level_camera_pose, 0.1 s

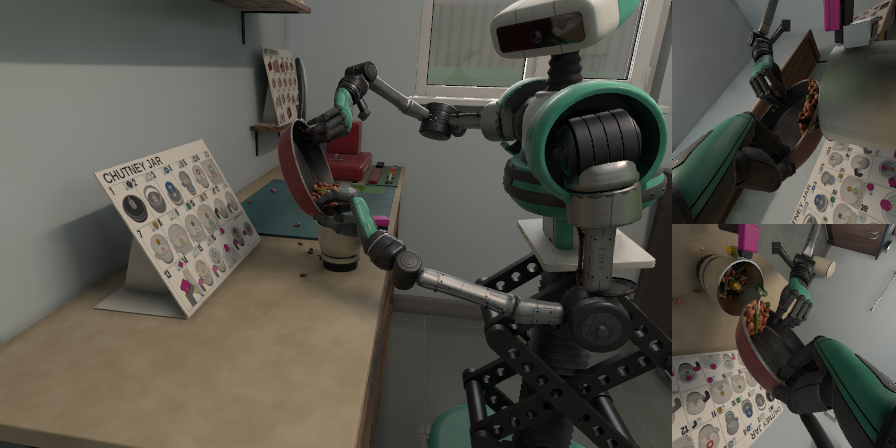R -54 152 1076, -85 47 -24, 44 37 -82, 0, tips 16 40 124, 22 52 126, 3 52 125, -13 55 121, -27 53 108. L -25 286 923, -95 3 30, -17 78 -61, 0, tips 16 -40 124, 21 -51 126, 3 -51 125, -12 -52 120, -27 -58 109. Base. Camera 1244, 1 32 95, 100 -3 0
R487538519415547476544537418000t500500500i500500500m500500500r500500500l500500500 L494572481405503530483578439000t500500500i500500500m500500500r500500500l500500500 B500500500

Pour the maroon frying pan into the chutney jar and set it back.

R488538519415547475544537418000t505539478i497479490m501492496r500496498 L495570481405502531482577439000t504462478i498519491m501505498r500503499
